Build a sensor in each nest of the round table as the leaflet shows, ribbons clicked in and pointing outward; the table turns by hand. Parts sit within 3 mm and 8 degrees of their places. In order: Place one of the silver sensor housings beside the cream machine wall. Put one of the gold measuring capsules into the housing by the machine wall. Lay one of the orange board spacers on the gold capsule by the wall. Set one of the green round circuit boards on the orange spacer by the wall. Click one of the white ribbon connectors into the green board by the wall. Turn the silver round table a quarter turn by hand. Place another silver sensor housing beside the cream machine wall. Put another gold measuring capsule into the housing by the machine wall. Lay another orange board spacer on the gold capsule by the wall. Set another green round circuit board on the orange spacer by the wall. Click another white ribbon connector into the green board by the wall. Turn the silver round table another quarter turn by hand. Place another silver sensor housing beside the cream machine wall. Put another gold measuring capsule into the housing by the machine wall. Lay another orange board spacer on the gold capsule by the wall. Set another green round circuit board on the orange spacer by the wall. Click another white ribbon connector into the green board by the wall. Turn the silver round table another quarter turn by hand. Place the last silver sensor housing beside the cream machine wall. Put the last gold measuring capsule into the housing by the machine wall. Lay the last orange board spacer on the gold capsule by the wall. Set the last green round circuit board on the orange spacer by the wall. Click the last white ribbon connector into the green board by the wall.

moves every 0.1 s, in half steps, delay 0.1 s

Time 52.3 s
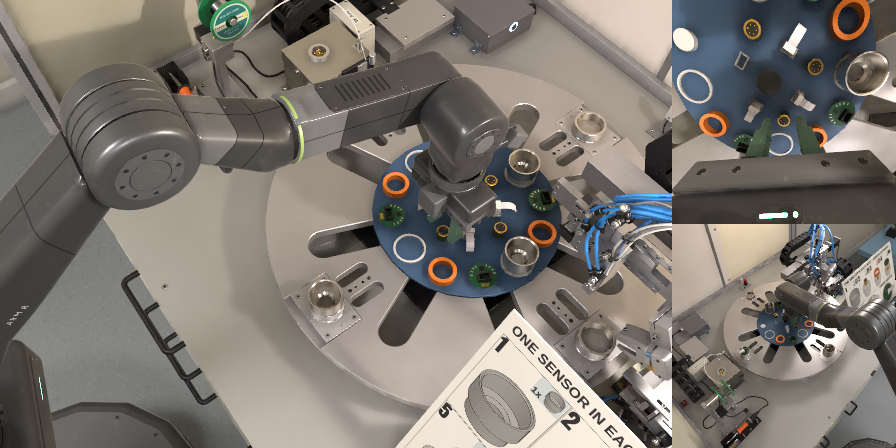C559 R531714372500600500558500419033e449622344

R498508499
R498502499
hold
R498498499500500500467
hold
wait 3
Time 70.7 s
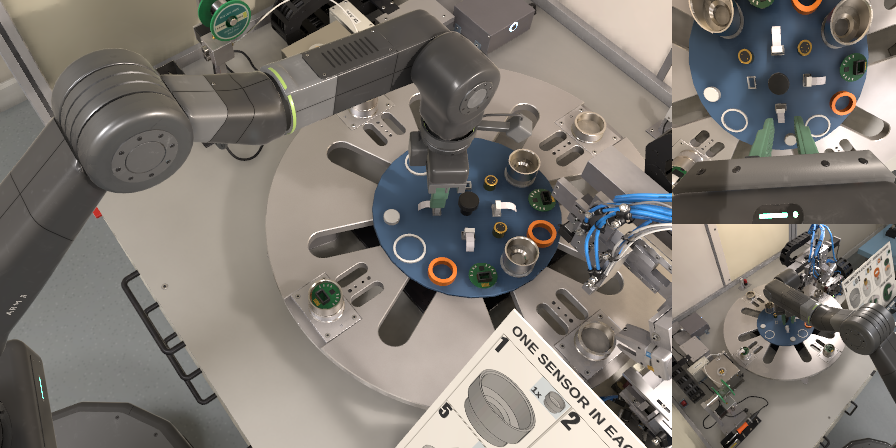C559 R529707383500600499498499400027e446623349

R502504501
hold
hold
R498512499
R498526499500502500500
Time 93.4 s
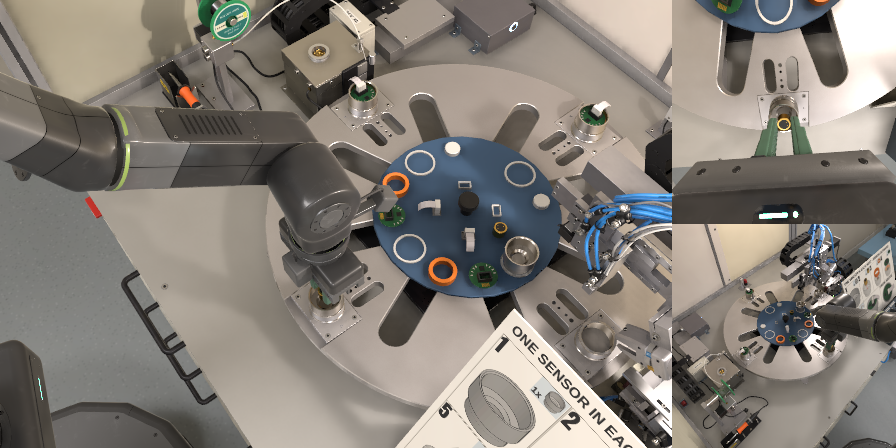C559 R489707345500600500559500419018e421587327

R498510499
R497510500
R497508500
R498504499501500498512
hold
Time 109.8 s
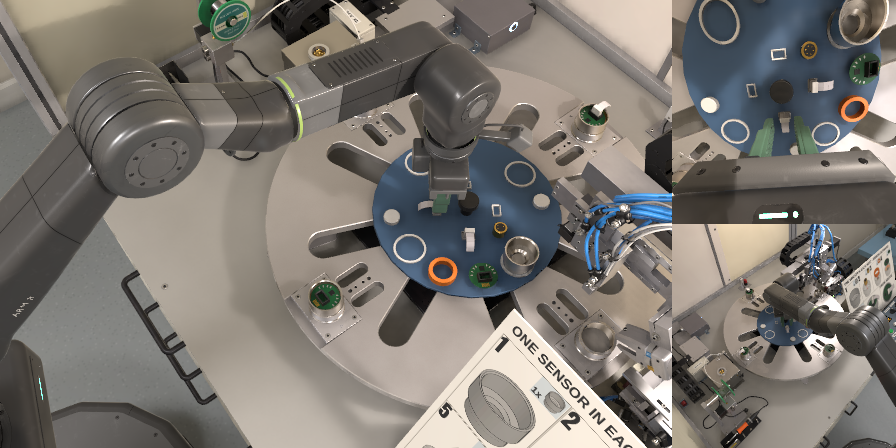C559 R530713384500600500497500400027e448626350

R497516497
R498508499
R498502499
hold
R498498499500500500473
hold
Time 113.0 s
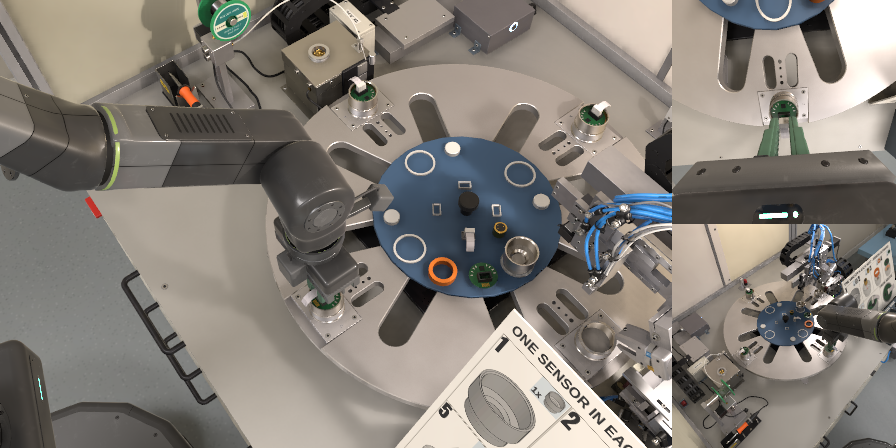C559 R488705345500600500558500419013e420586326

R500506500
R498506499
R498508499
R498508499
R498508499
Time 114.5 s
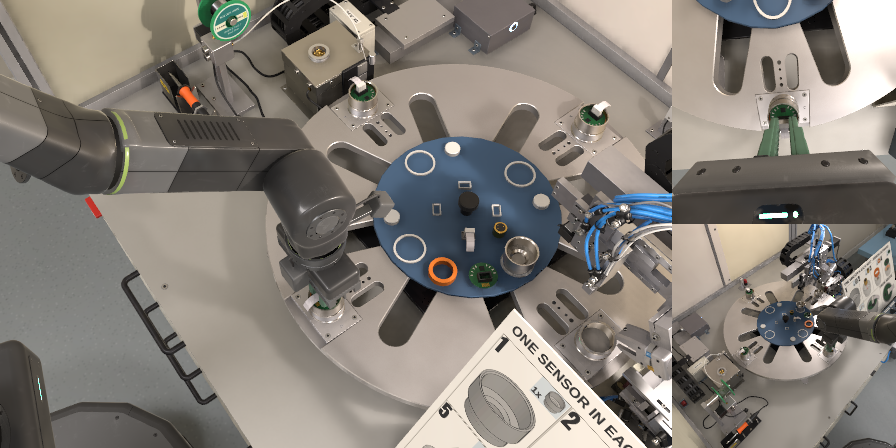C559 R488708345500600500558500419013e422587327

hold
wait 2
R498500499501500498514
hold
R498500499500500500500
hold
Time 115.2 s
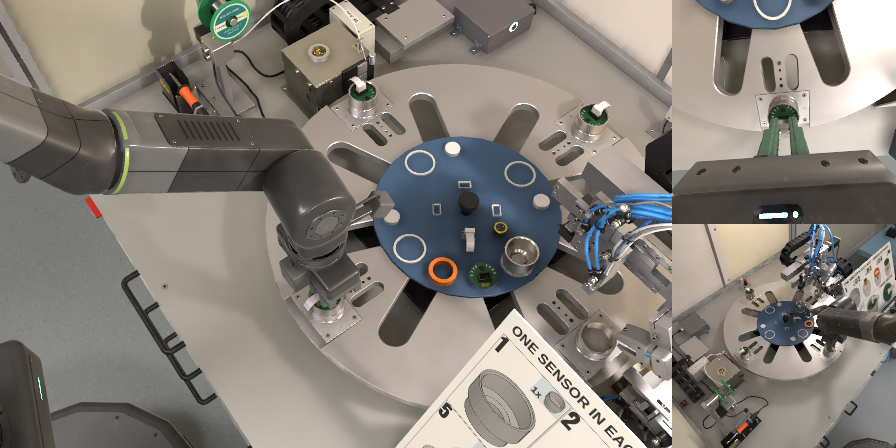C559 R488709345500600500558500419021e422587327

hold
hold
R498496499
R507482498
R518466497500498500500
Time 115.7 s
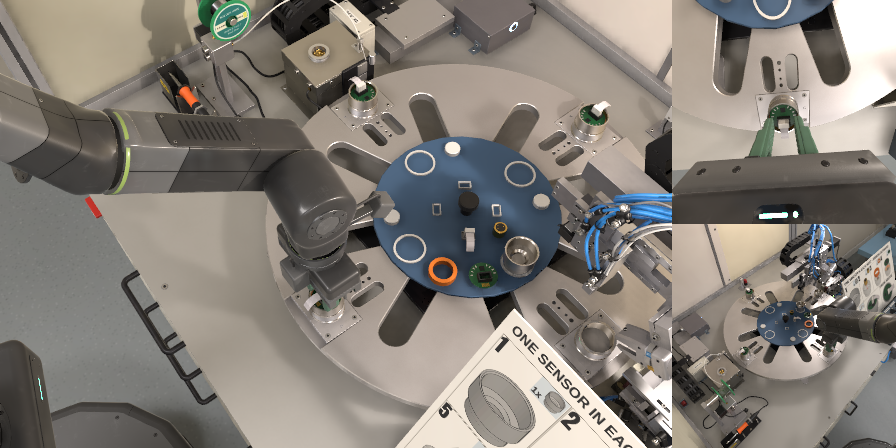C559 R489707345501600500558500419027e421587327

R545470493500492500500
R573484490500486500489
R588498488500484500500
R591508487500482500500
R573534488500482500500
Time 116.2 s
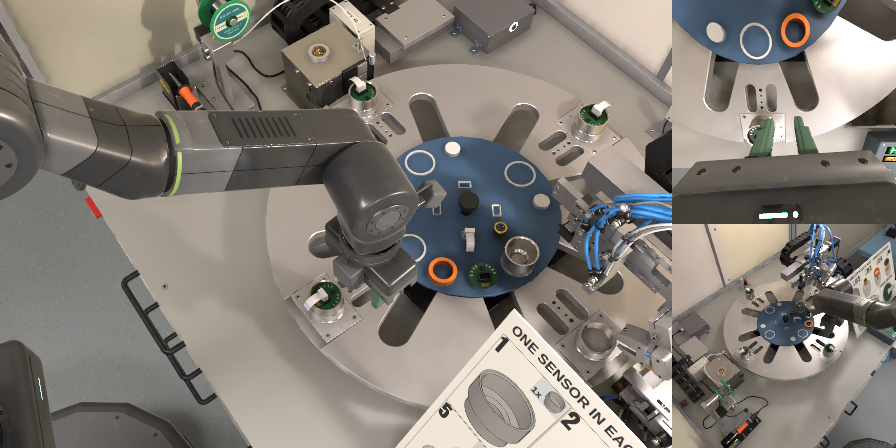C559 R506703343500600500567500426027e429592326

R548562493500482497500
R523566498500488497500
R506556499
R498540499501498498500
R497528500
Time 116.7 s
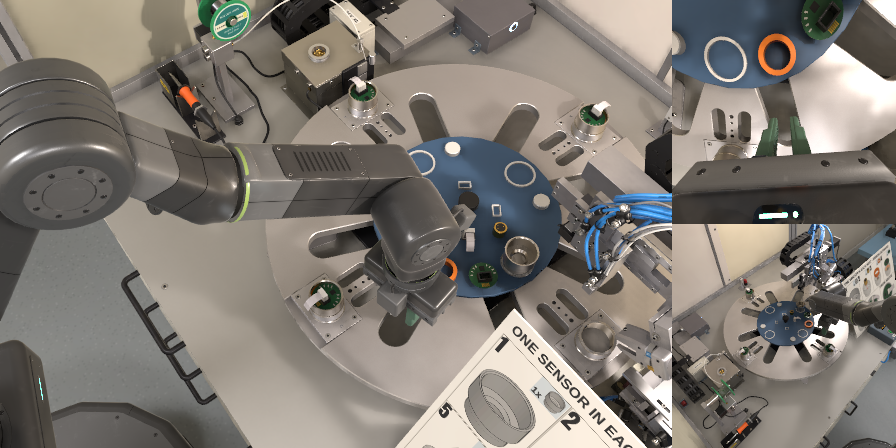C559 R516719341500600500575500434016e442605329

R497518500
R497510500
R493504502500502500500
R488500505500504500500
R479498513500508500500
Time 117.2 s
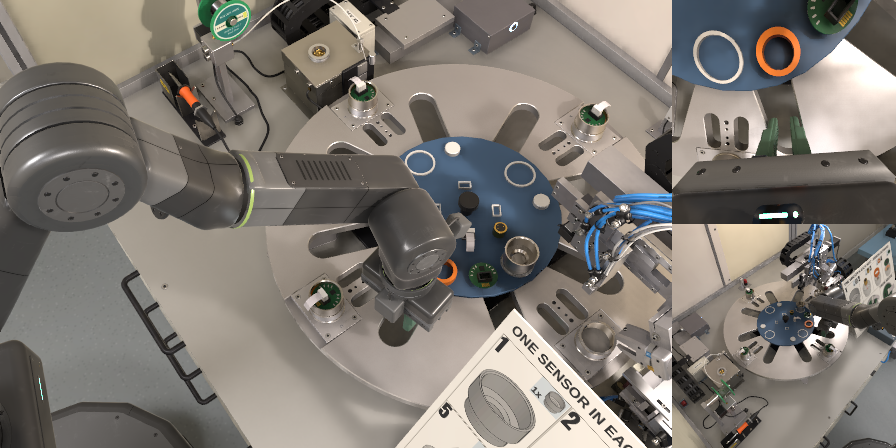C559 R515722342501600500574500433015e443605329

R467498524500512500500
R451498540500516500500
R441498552500520500500
R438498565502524501500
R441498574500526503500
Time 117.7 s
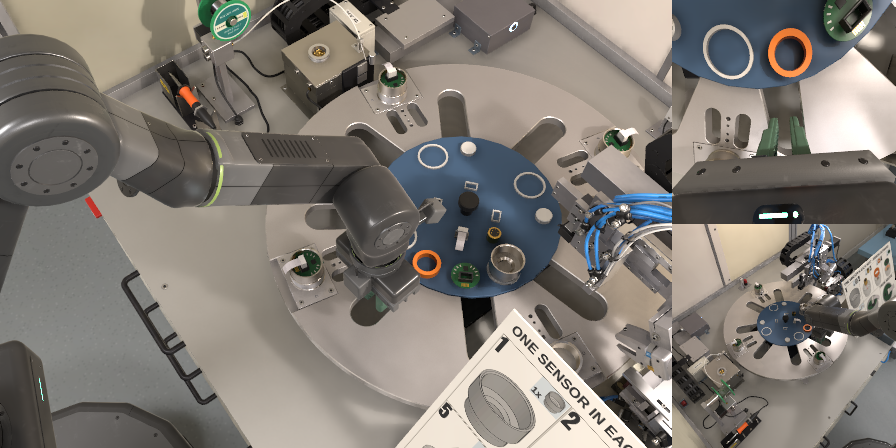C559 R505722351502600500564499423015e438602333

R449498577500526503500
R456498581502526501500
R465498583502526501500
R472498586502526501500
R483498590502526501500
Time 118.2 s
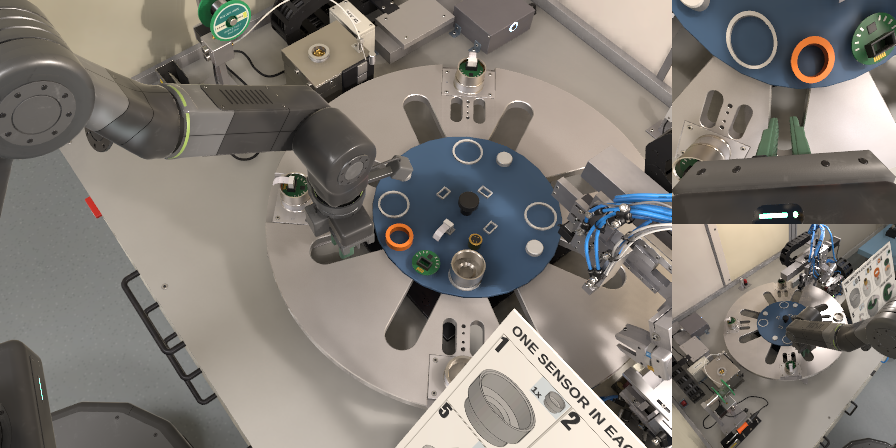C559 R494722373501600500542499409015e430601344

R491498589502526501500
R500498588502524501500
R509498583502522501500
R514498574500520500500
R517498564500520500500
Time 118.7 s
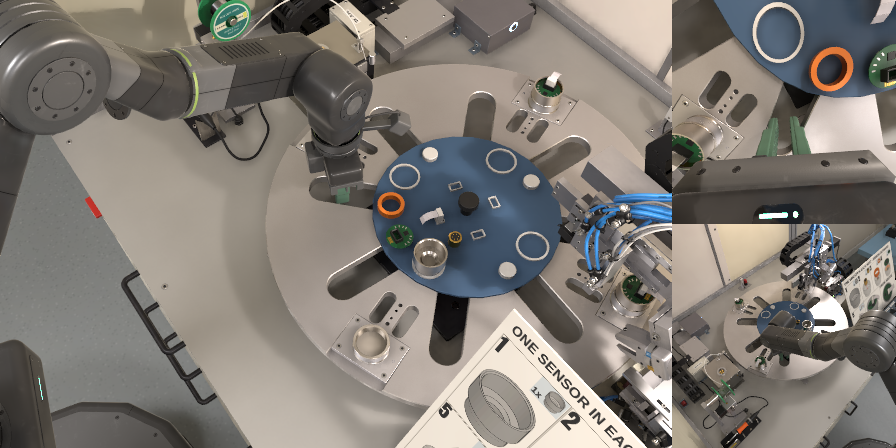C559 R495722398501600499518499402016e429611358

R517498548503516500500
R517498535503512500500
R514498524501508498500
R510498513500506500500
R506498505
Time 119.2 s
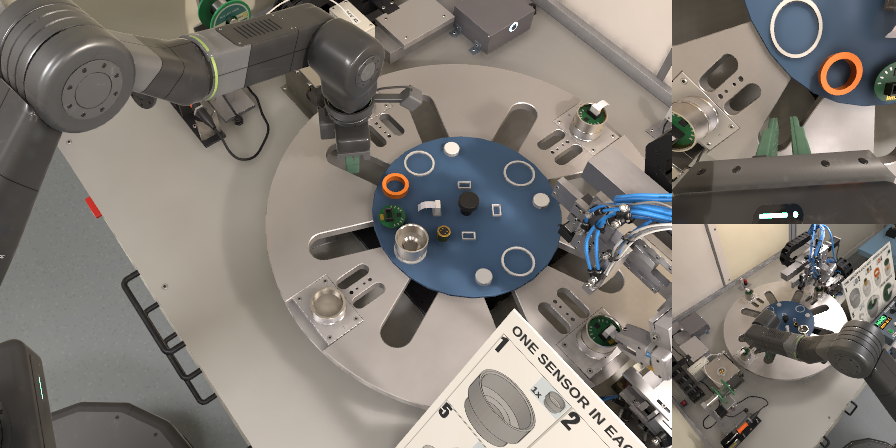C559 R499722408501600500507500400016e431618363

R503498503500502500500
hold
hold
R500498497
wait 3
R498476499
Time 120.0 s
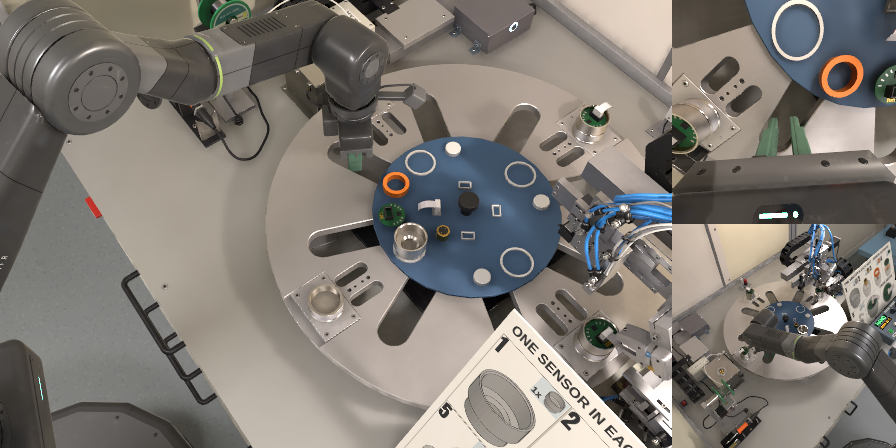C559 R499722409500600500506500400016e431619363

R500452497501498498540
R501430493501488498540
R504422483500478500540
R517436457500474500540
R531458432500474500540
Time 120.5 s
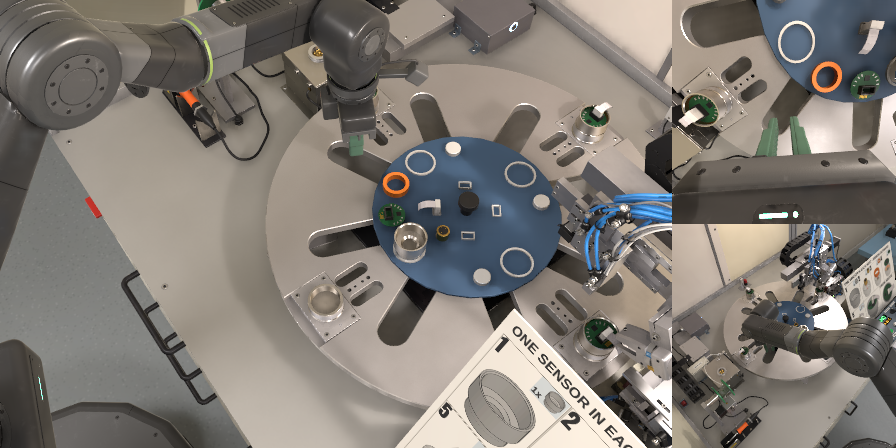C559 R500707406501600500518500402031e429610357

R538478417499474502521
R538492414499472502500
R539498413500472500500
R537498411500474500500
R535500414500476500500
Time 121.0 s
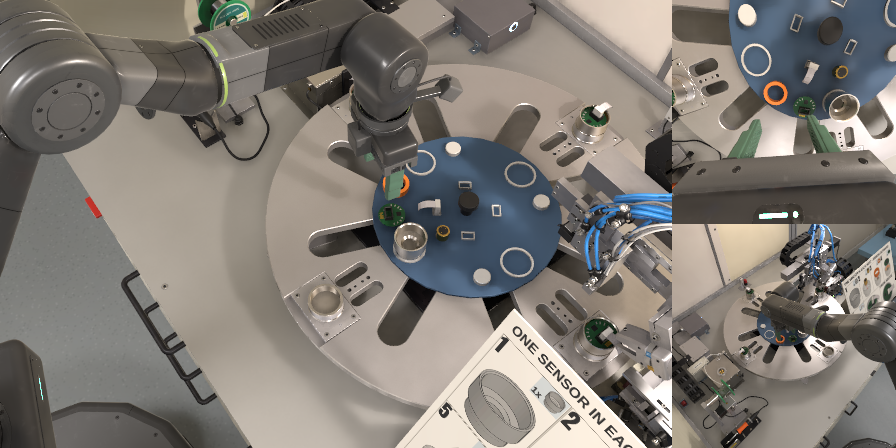C559 R511703384500600500543500410062e435607346

R534502422500476500500
R527506439500480500500
R517510457498486499500
R507508480498492499500
R501502493
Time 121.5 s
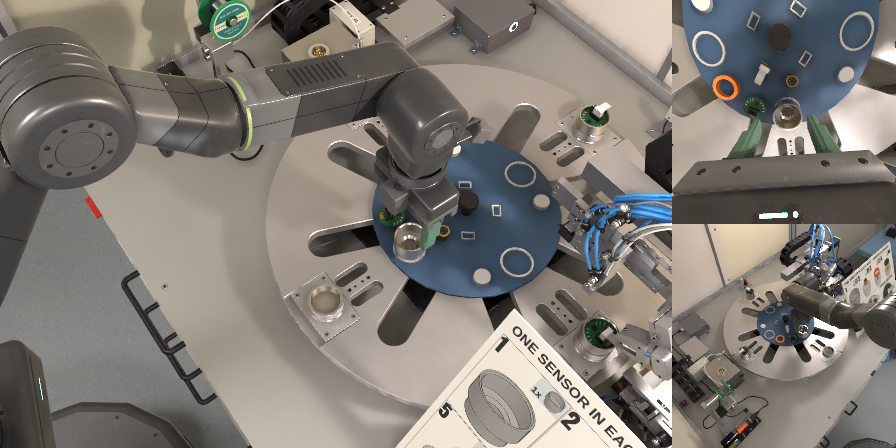C559 R519705367500600500558500419062e439607339

hold
hold
R499514502
R499528502
R497530500
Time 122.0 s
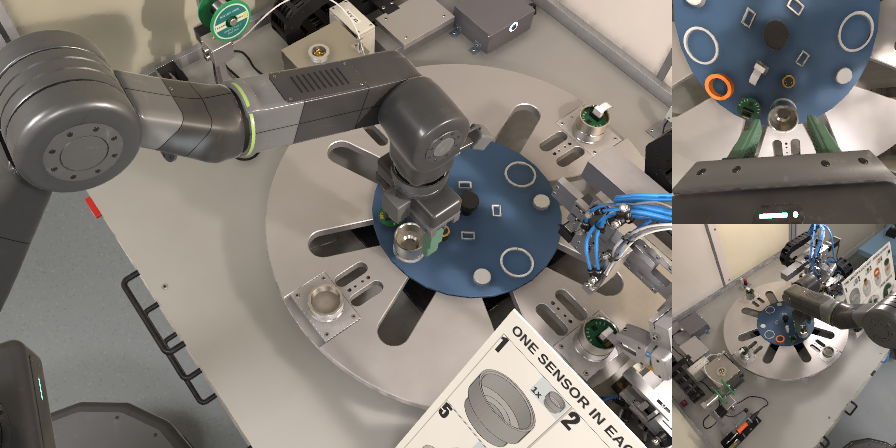C559 R519709367500600500559500419062e440608340

R498524499
R498516499
R498510499
hold
hold
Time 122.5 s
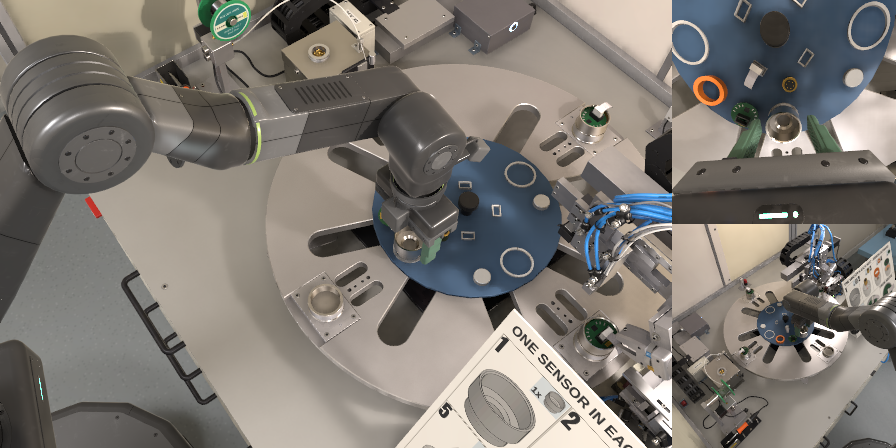C559 R519713367500600500559500419062e441610341

R498498499500500500460
R498498499500500500460
R498498499500500500460
R498498499500500500460
R498498499500500500490
R498498499500500500490
R498494499500500500490
R497476497
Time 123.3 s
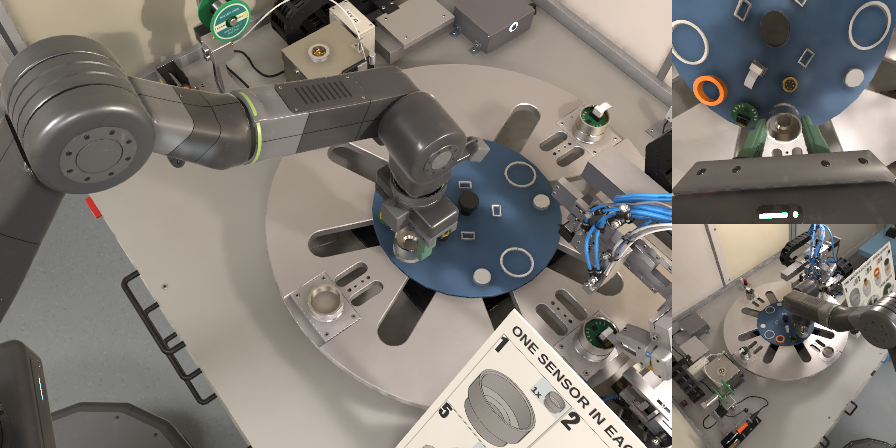C559 R519713367500600500559500419046e441610341

R489456494
R464452475
R437460453
R421474442
R413490438
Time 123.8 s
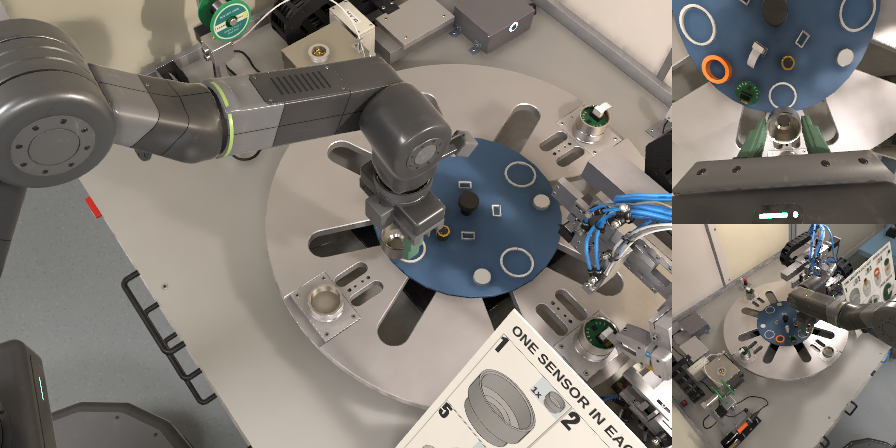C559 R512704362501600500559500419046e434600336

R413500438
R421506442
R444516458
R466526475
R485518490
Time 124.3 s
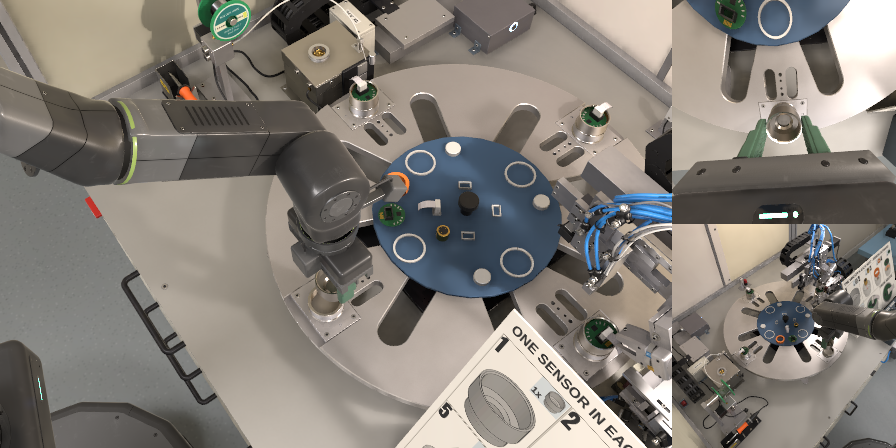C559 R491705347501600500559500419046e422588328

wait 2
R498498499
R498498499
hold
R497500500500502500500
R497504500
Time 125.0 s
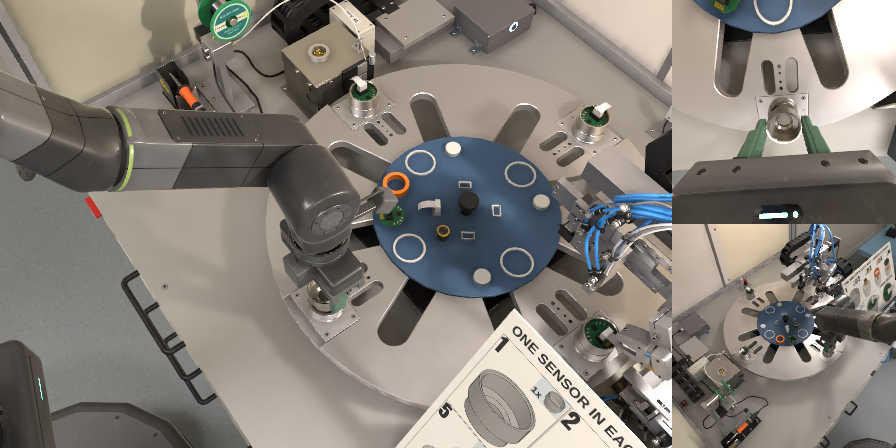C559 R489708346500600500559500419046e422588328

R497508500
R497508500
R497508500
R498508499
R498510499
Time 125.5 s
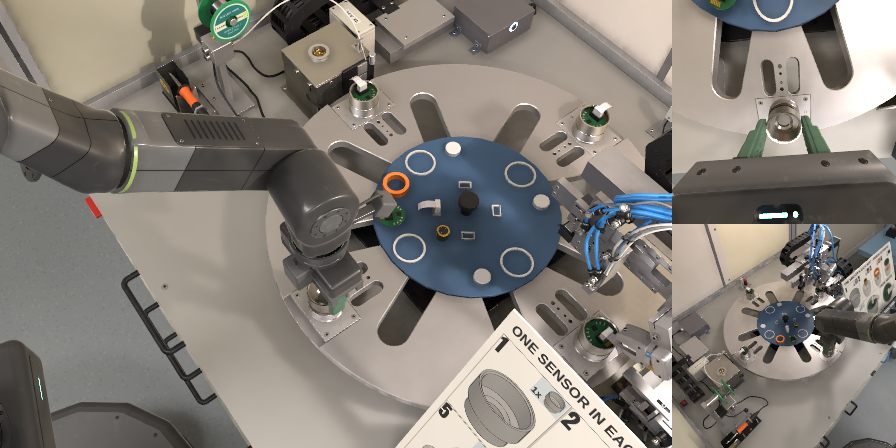C559 R489711346500600500558500419046e423589329

R498510499
R498508499
R498504499
R498502499501500498511
hold
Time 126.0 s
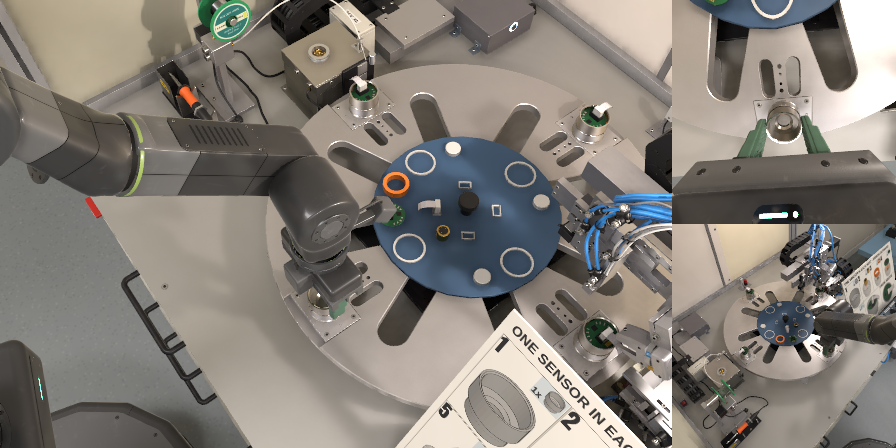C559 R489713346501600500558500419046e424590329

hold
hold
hold
hold
R502474501
R511450506500500500476
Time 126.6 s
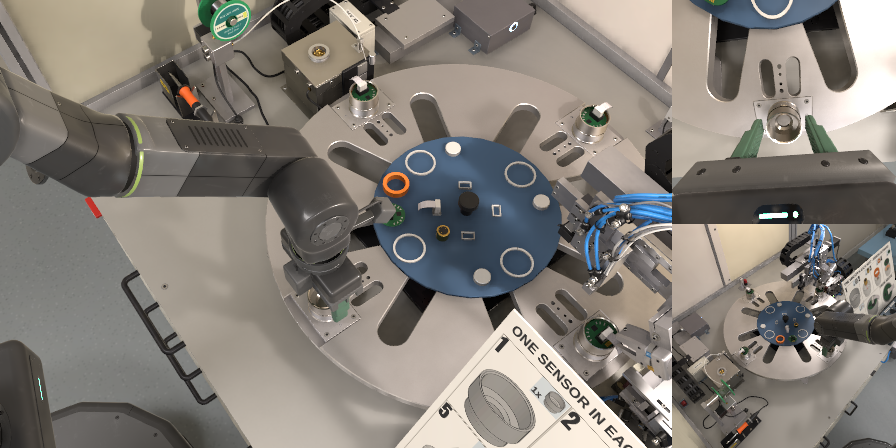C559 R489711346500600500558500419057e423589329

R536452522
R565468541
R583484551
R587494554
R587498554
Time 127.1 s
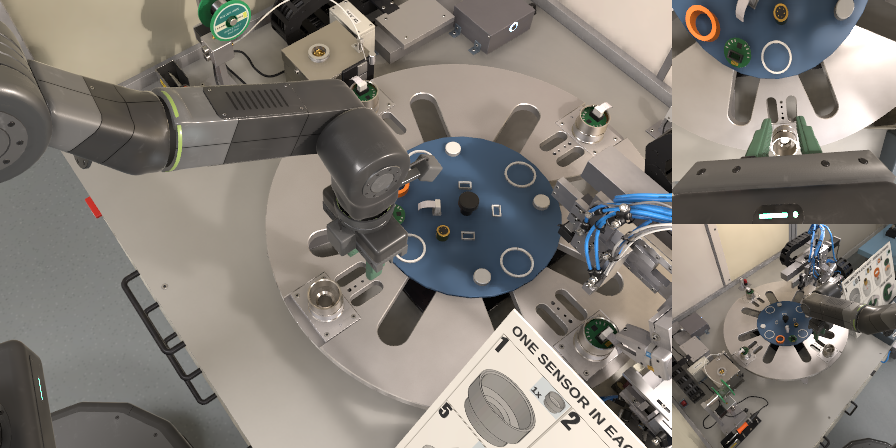C559 R507704357500600500558500419033e431597334

R586498553
R584500552
R580506548
R559518536
R536524522
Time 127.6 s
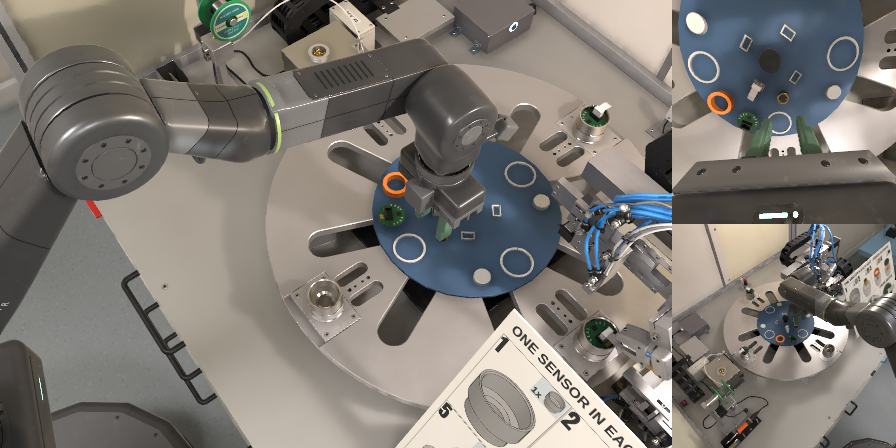C559 R528705370500600500558500419033e443613341

R515516510
R502504501500502500500
hold
hold
R500512500
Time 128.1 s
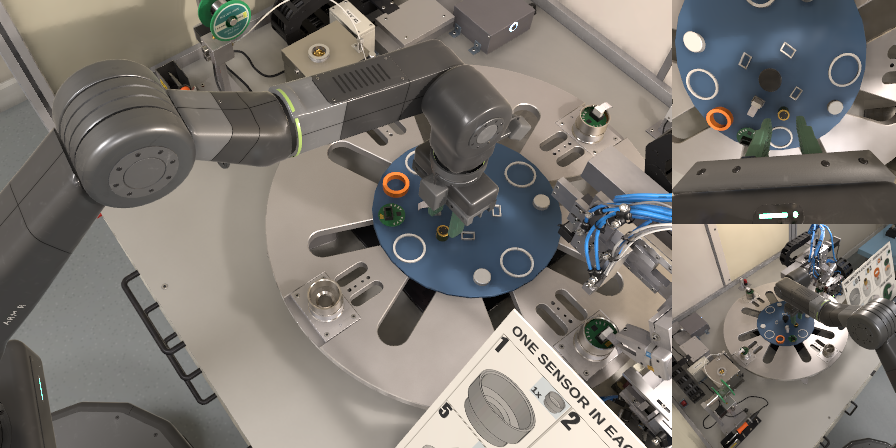C559 R531708372500600500557500418033e447620343

R500526500
R498530499
R497524497
R497514497
R498506499
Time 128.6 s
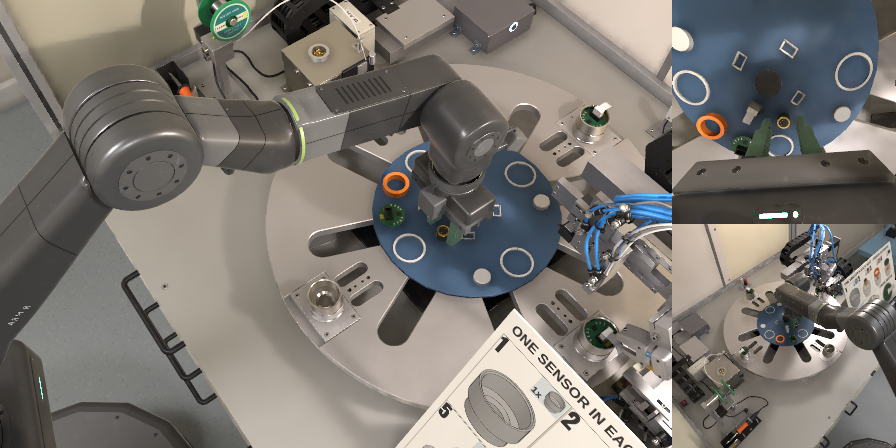C559 R531714372500600500557500418033e449622344

R500502500
hold
hold
R497498497501500498467
hold
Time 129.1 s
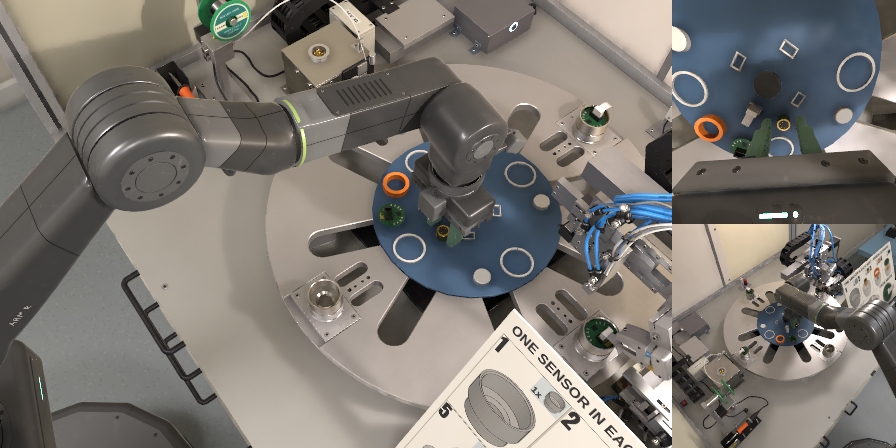C559 R531715372500600500557500418033e449622344

hold
hold
hold
hold
R498496499
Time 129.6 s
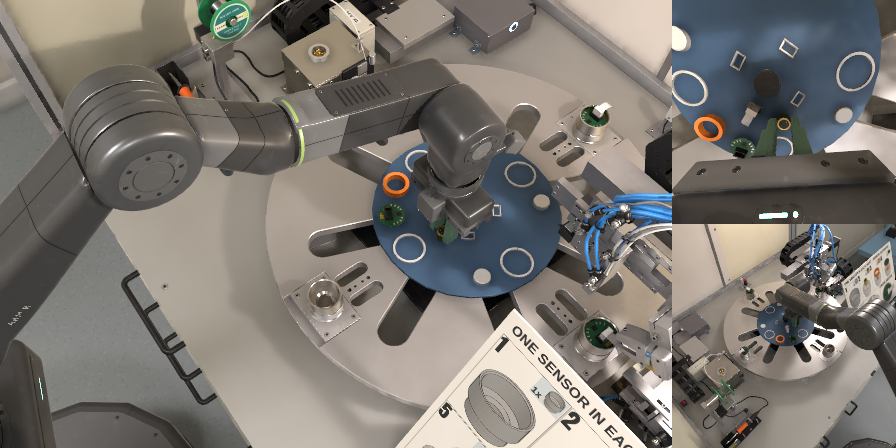C559 R531715372500600500557500418018e449622344

R498478499
R496458499
R481444489
R464440478
R443456463
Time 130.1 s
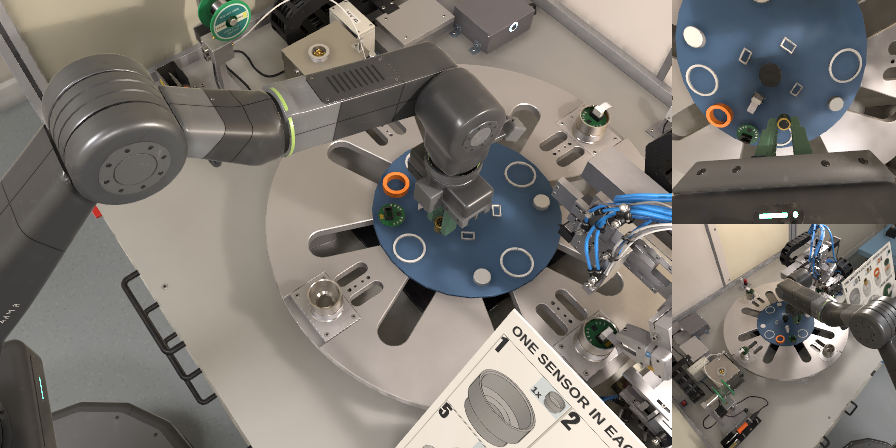C559 R527704370501600501557500418018e444613341

R425480453499498502500
R417494449
R416498448
R417498447
R419498448
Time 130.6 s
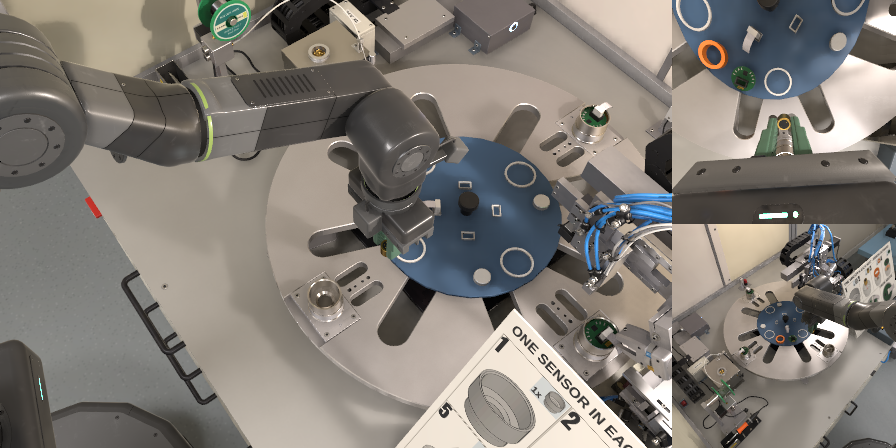C559 R505702356501600500558500419018e429595332

R422500450
R428504456
R447512467
R467518480
R485512490
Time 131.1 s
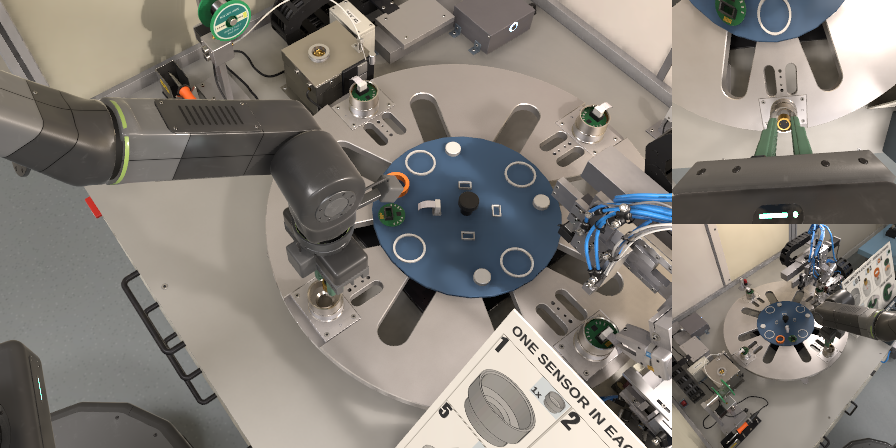C559 R490704346500600500558500419018e421587327

hold
R498498499
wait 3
R497500500
R497504500
R498508499
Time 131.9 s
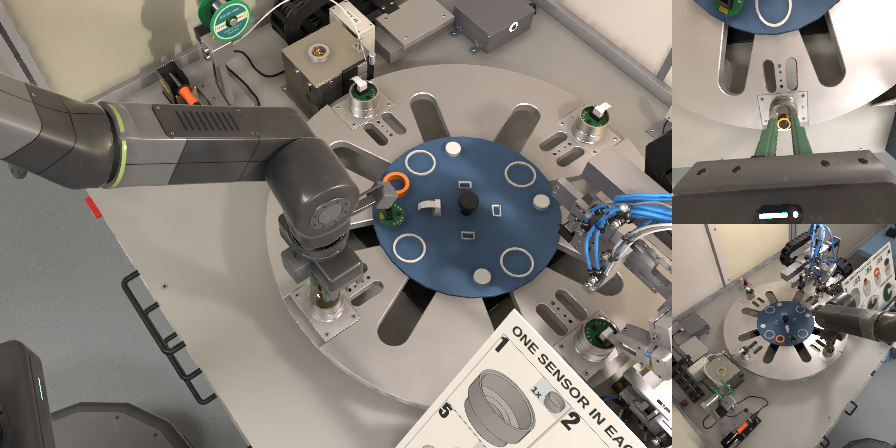C559 R489705346500600500558500419018e420587327

R498510499
R498510499
R498508499
R498508499
R498510499
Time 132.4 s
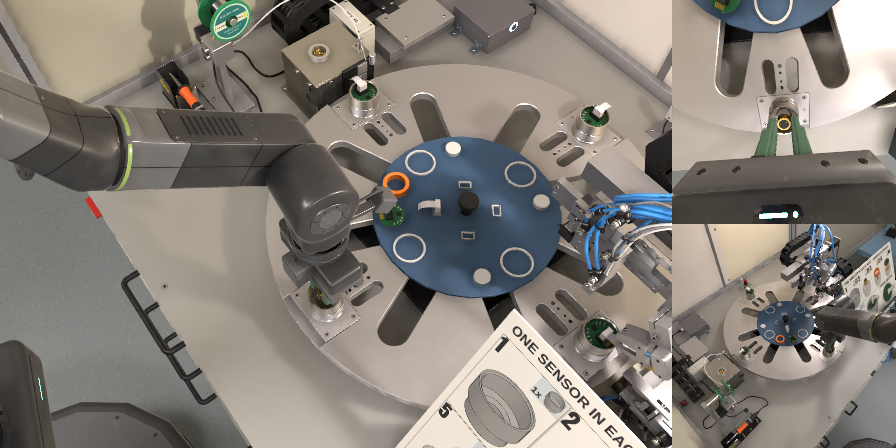C559 R489708346500600500558500419018e422588328

hold
R498502499500500500512
hold
R497500500
hold
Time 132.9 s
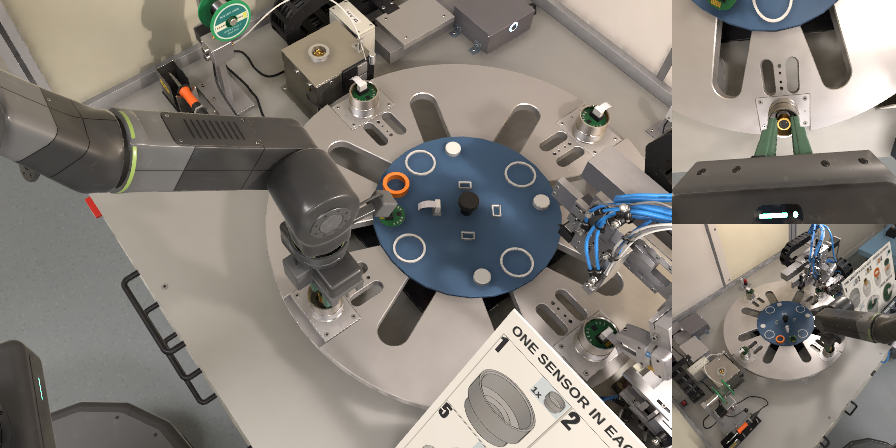C559 R489710346500600500558500419024e423588328

hold
hold
R505478509
R514460524500500500524
R528468554
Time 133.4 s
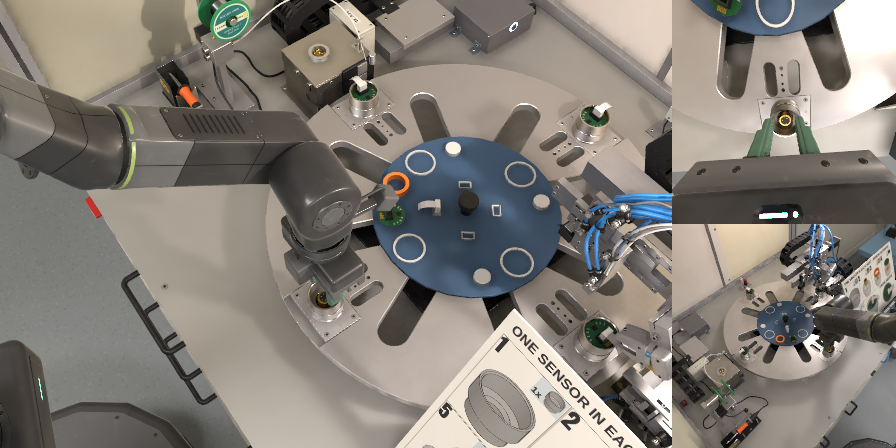C559 R490705349500600500558500419030e421588328

R543484580
R550496593
R551498595
R550498593
R550498593
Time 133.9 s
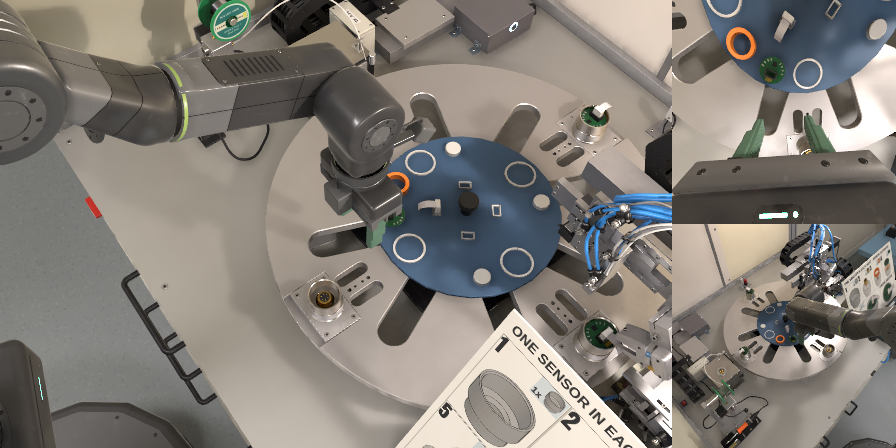C559 R502704371500600499558500419054e428596339

R550500593
R548504586
R536516563
R521524538
R507516516
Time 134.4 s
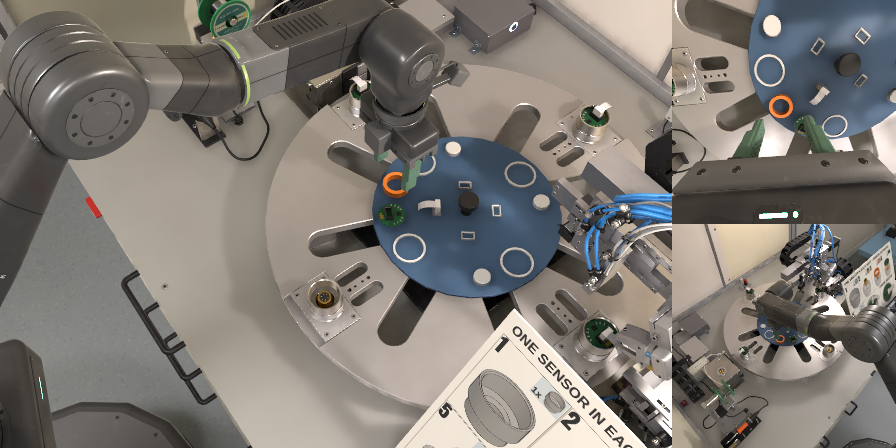C559 R514706393500600499558500419054e437614352

hold
R498498499
hold
R500502497
R500514497
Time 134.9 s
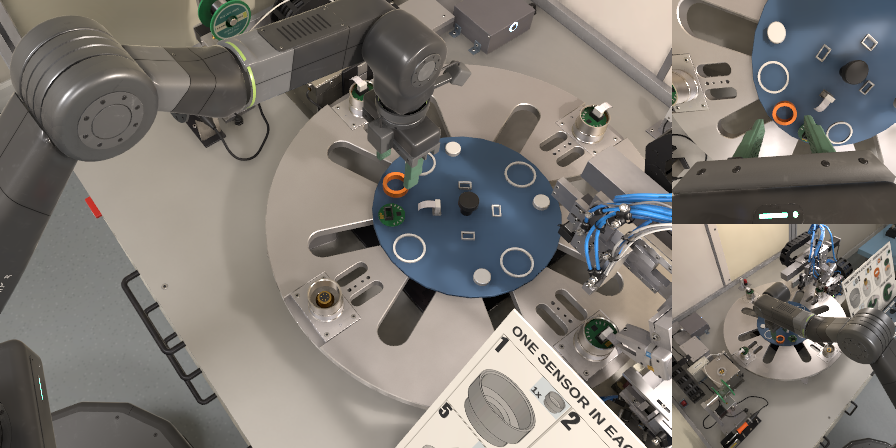C559 R515708394500600500558500419054e438617354

R498528496503500500500
R500534497
R500528497
R500520497
R500510497
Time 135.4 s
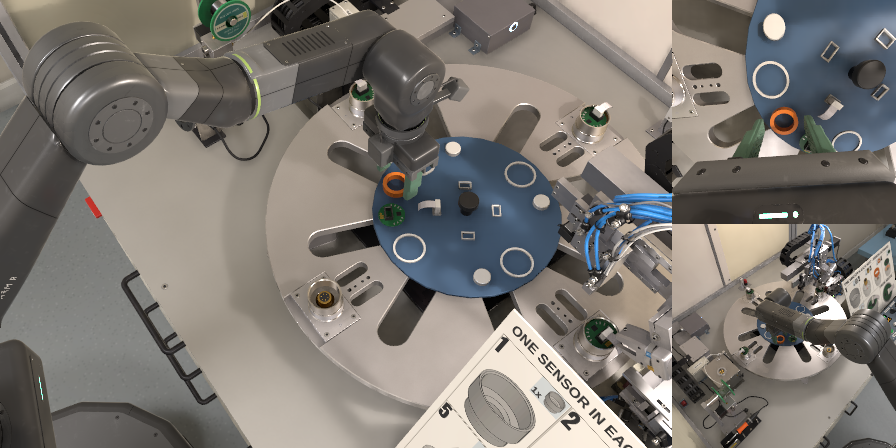C559 R515716394500600501558501419054e440619355

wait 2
R498498499500500500460
R498498499500500500460
R497498497500500500460
hold
R498498499500500500460
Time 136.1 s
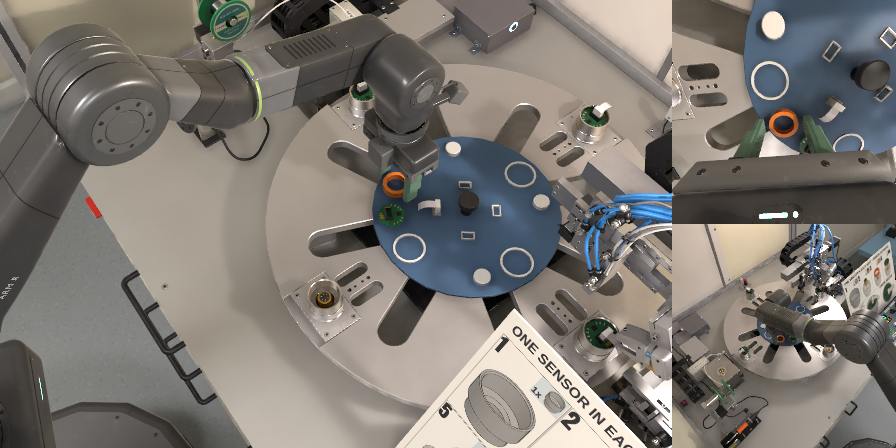C559 R515716394500600501558501419041e440620355

hold
R498494499
R497476497
R495456493
R486442476
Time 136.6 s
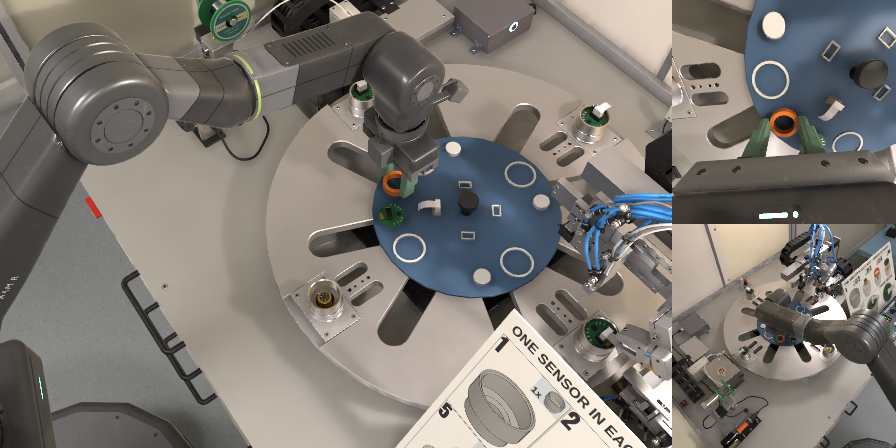C559 R515713394500600501558501419039e438617354

R476440454
R464458431
R454484415
R449498408
R449498408
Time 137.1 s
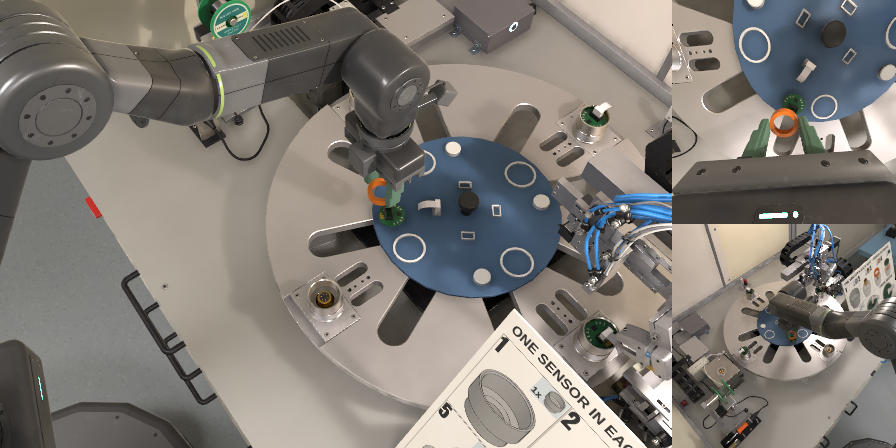C559 R506703378500600501558501419039e430600342

R449498408
R449498408
R451500412
R453504419
R465512439
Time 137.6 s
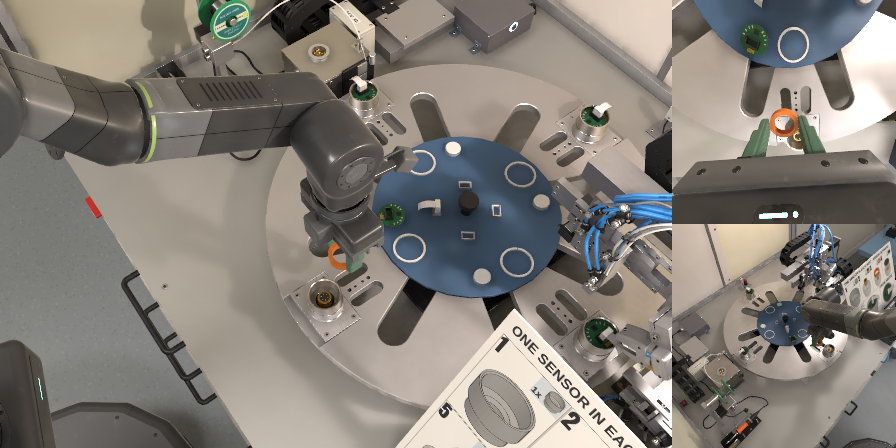C559 R493704353500600501558501419039e421588329

R477518462
R490514484
R497504495
hold
hold
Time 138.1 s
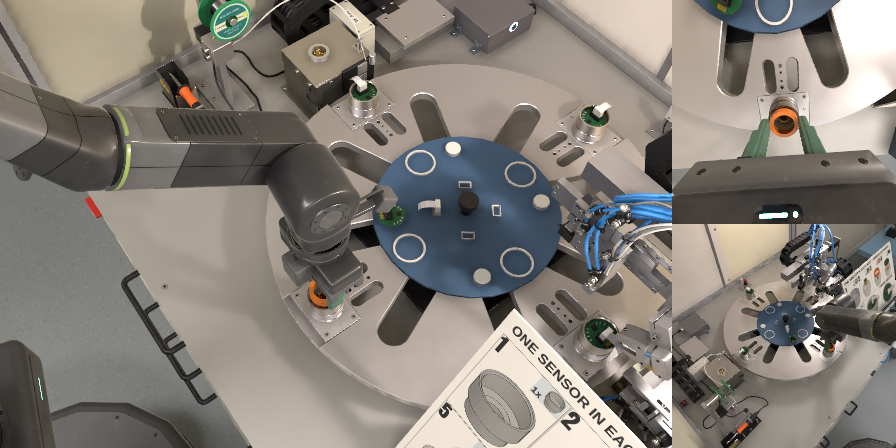C559 R489707346500600501558501419039e421587327

hold
R498500499
R498504499
R498506499
R497508500
R497508500
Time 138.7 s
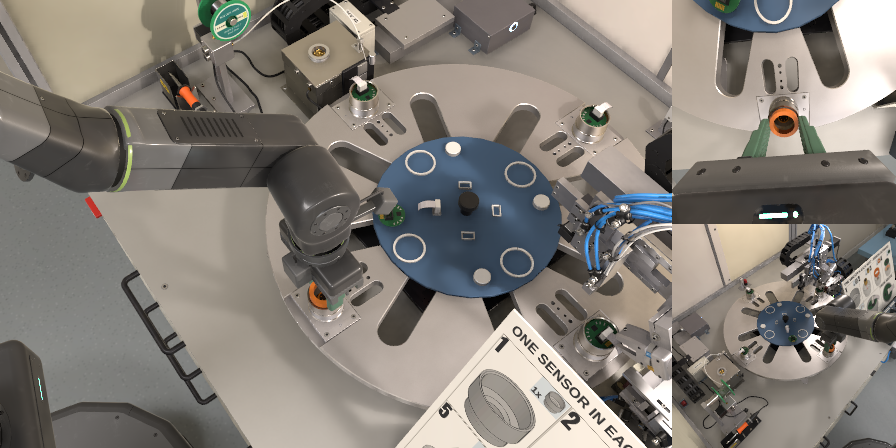C559 R489708346500600501558501419039e422588327

R498508499
R498506499
R498504499498500499513
hold
hold
